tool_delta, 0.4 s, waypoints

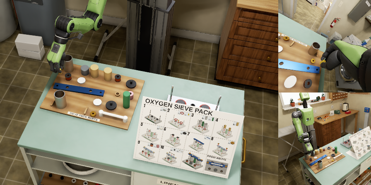R -322 1353 1232, 0 100 0, -44 0 -90, 6, tips 15 35 124, 23 56 125, 6 56 125, -10 43 56. Base. Camera 1500, 3 78 63, 100 -4 0

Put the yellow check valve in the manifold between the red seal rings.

R502501500500500500494t500507498i499497499m500495498r500499501 B500500576
